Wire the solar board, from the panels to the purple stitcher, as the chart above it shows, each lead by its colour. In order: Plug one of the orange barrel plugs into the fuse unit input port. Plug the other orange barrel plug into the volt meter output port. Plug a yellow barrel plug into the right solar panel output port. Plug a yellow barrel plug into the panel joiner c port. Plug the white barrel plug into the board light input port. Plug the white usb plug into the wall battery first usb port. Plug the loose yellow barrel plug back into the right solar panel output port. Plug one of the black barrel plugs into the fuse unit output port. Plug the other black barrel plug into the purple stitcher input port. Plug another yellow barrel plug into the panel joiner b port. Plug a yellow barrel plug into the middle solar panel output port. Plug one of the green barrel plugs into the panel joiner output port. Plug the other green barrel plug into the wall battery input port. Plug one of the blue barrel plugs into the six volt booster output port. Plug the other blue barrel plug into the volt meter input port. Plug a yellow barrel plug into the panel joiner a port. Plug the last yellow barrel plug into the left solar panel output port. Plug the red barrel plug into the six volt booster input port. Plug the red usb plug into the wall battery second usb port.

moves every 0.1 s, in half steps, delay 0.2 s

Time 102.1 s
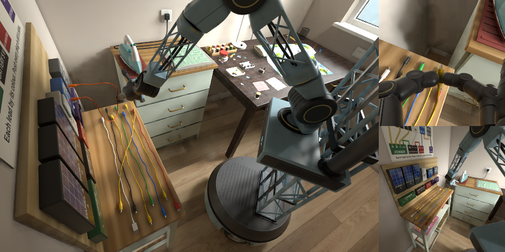C548 R435662444449564558569490572004t500483659i530608670m500510661r470595676e538525393

Ri500496502
Rr500500499
Ri500496502
Ri500496502r500501499
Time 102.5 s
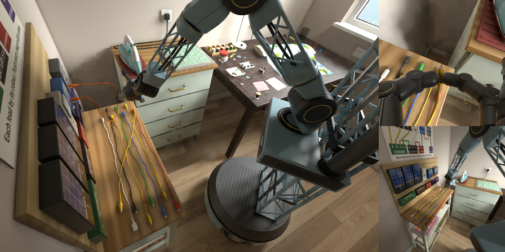C548 R435662444449564558569490572004t500483659i530604672m500510661r470593677e538525393

hold
R501498496i500496502r500501500
R503494487500496500500
R508488470500490500500
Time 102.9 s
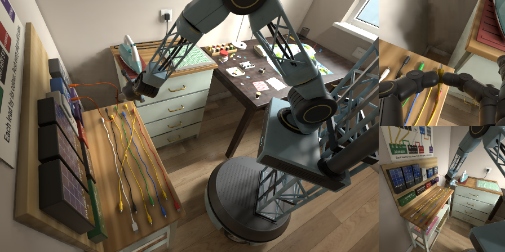C548 R435662444450564558569490572004t500483659i530600674m500510661r470594676e538525393

R512482452501486498500
R515476434500480497500i500498501
R518468418500474497500t500509495m500487492
R524464412498470496500t500511494m500485491
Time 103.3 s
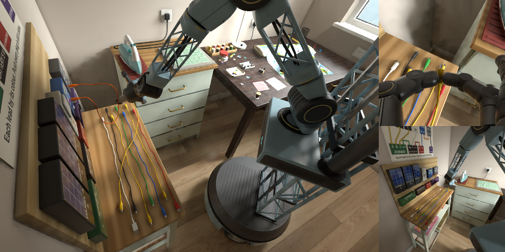C548 R437658434444564552561489579004t500483659i530598675m500510661r470594676e543520390

R522464408494468495500t500512493i500499500m500483489
R519464408492468493500t500513492m500481488
R519464411490468494500t500514491i500499500m500479486
R518466412485468493500t500516490i500499500m500477484
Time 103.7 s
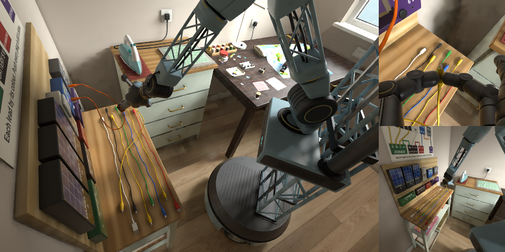C548 R441651416437567539544489589004t500483659i530596676m500510661r470594676e551512389

R516468421482468490500
R515470425479468490500
R512470431477470490500
R511472438474472490500
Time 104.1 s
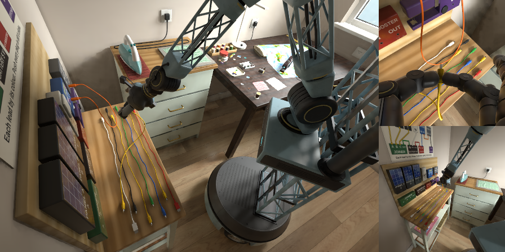C548 R444645397434573517521496598003t500484659i530595676m500510661r470594676e561504389

R508476446475476492500
R507480453475478492500
R504482456477480493500
R503484460476482495500
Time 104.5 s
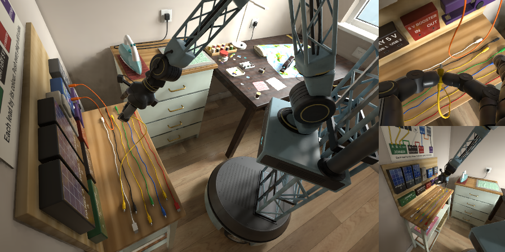C548 R447640383438578492503512599003t500484659i530595676m500510661r470594676e568501398

R501484459476482495500
R497480455473480495500e492524586
R493478447467480495500e485534593
R494480449464480495500e481542592
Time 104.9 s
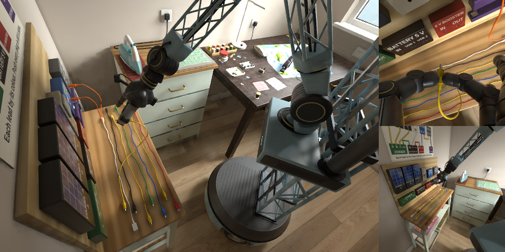C548 R448636373444578472491528595003t500484659i530595676m500510661r470594676e569502410

R493480447464480495500e476550588
R492482445463482497500e472556587
R491482450462484498500e468562586
R491482450463484500500e466568585
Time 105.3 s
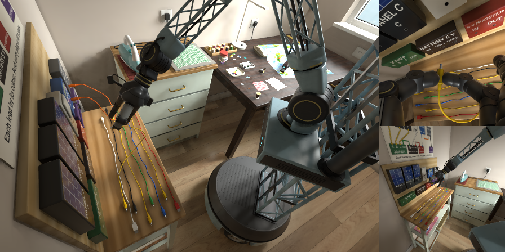C548 R447632361453570447479550584003t500484659i530595676m500510661r470594676e565510427

R491486452465486501500e464574578
R486490458467490501500e462574565
R482496463473492500500e462568549
R481502470482494500500e465556531
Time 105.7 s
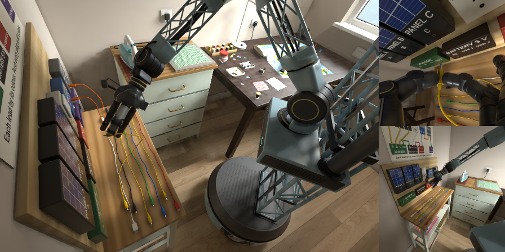C548 R445628348460553425471571565003t500484659i530595676m500510661r470594676e556526444

R482506479487496499500
R486504488t500514491i500499501m500480487
R491504495t500510493i500497501m500485491r500498501
R495502496t500508495i500498501m500488493
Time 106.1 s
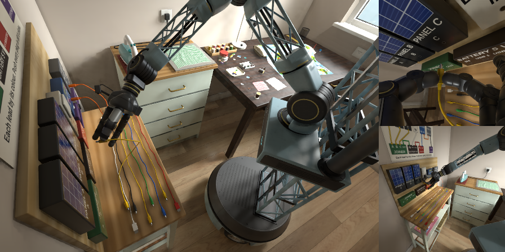C548 R442629343463545419470577556003t500484659i530595676m500510661r470594676e550534448

Rr500499500
Ri500501500r500501500
hold
hold
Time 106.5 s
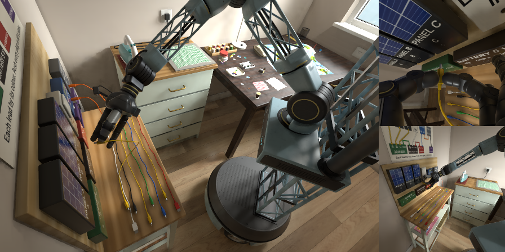C548 R441630342463545419470577556003t500483659i530593677m500510661r470593677e550535448

hold
hold
hold
R494500498
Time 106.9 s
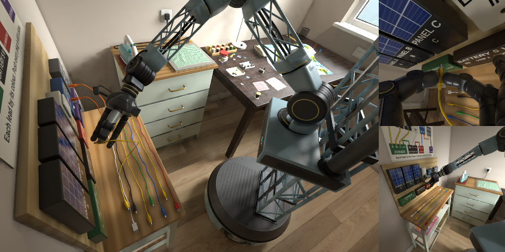C548 R441629342463545419470577556003t500483659i530594677m500510661r470594677e550535448

R487500494501498498500
R478502489504496495500
R472504484504494493500
R468502482502494494500t500509494i500501499m500487492
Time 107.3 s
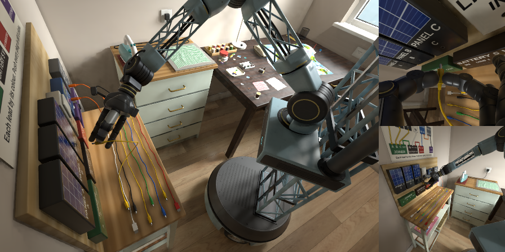C548 R439630342464546419470577557003t500483659i530594677m500510661r470594677e549535446

R471502485503496497500t500508495m500488493
R478500489
R484500491501500498500
R487500497
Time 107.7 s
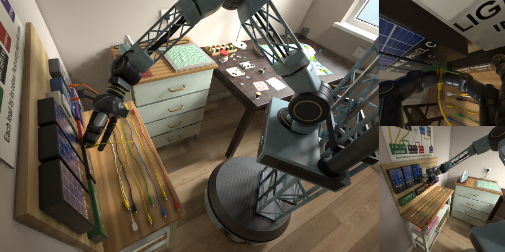C548 R432630338469549418470577557003t500483659i530594676m500510661r470594677e542535436

R491498498
R493498499t500509494m500487492
R493498499t500510494m500485491
Rt500512493m500482489
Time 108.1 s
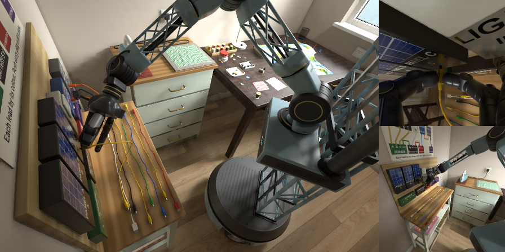C548 R431630337470549418471577557003t500484659i530595676m500510661r470594677e541535435

Rt500513492m500480488
Rt500514491m500478486
Rt500516490m500477484
hold
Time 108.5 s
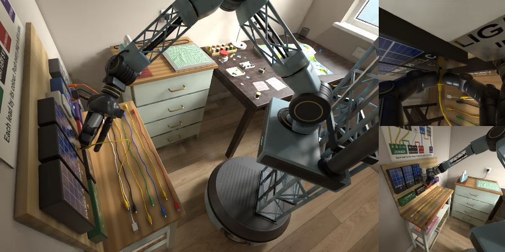C548 R430630337469549418471577557003t500484659i530595676m500510661r470594677e541535434

R500500500t500508495m500487493
Rt500499500m500499500
R502500501499502502500m500501500
R504502498497506503500t500499500
R505504494498510506500t500498500m500502500
R508506491496514507500i500502499m500503500r500502499
R508508491496516507500t500495500i500505498m500507500r500506497
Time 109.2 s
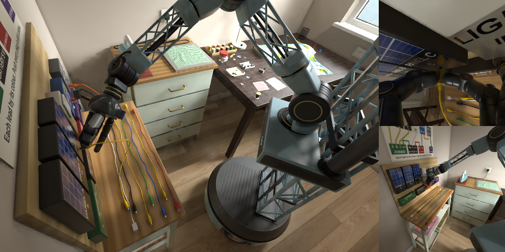C548 R430630337465547419471577557005t500483659i530595676m500511661r470594677e542536437

R508506494496514507500t500493500i500517491m500510499r500517491
Rt500494499i500520488r500519489
R503502500t500498499i500517490m500503499r500518488
R500504500498502499500t500501499i500523484r500514490
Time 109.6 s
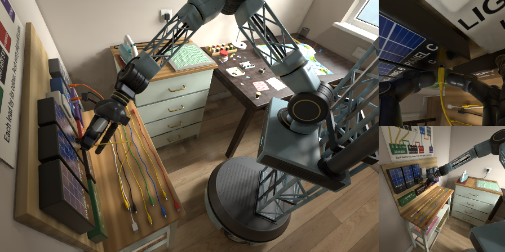C548 R432631335456544422472576559020t500477659i530602673m500520661r470608669e543541446

Rr500510492
Ri500522484r500507495
Rt500505500m500496500r500504497
Ri500513489m500495500
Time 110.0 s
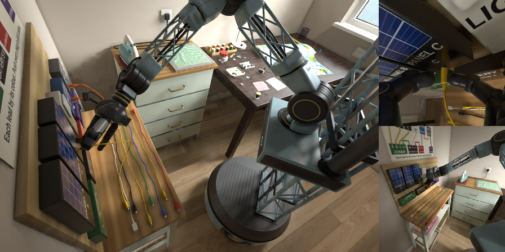C548 R432631334455544422471575559020t500477658i530612667m500520660r470623659e543541447

Rt500505500i500502498m500495500
Rt500504500m500495500
Rt500503500i500502498m500495500
R500500500t500499499m500499499
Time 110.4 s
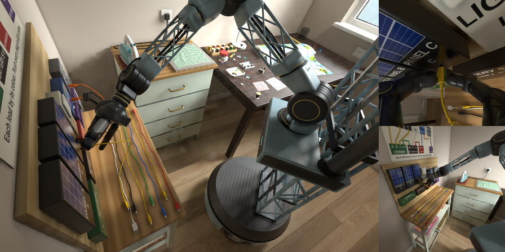C548 R432632335455544422473577559009t500482658i530623659m500515661r470625657e543542447

Rt500503497i500500499m500492495r500497502
Rt500508494i500497503m500485490r500494505
Rt500512492i500493506m500480487r500493506
Rt500512493i500491507m500482489r500492506
Rt500513493i500490508m500481489r500492506
